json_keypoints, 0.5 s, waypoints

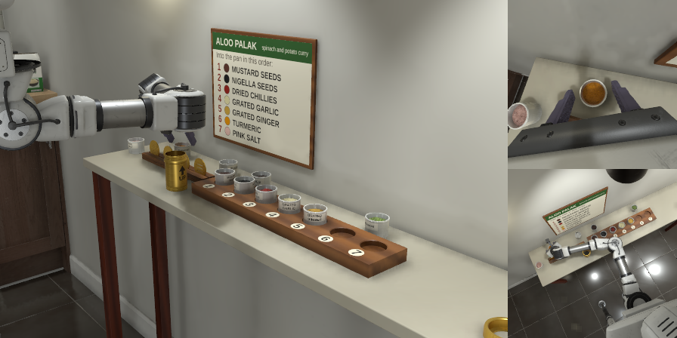R 788 401 57, 51 32 -80, 53 -85 0, 68. Camera 27 -1226 536, 51 81 -31, 85 -53 0
{"arm": {"points": [727.3, 362.9, 152.9, 764.6, 438.4, 56.7, 811.3, 363.6, 56.5]}}

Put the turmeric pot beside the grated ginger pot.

{"arm": {"points": [729.2, 364.8, 129.2, 773.0, 430.2, 33.0, 807.0, 375.8, 32.9]}}
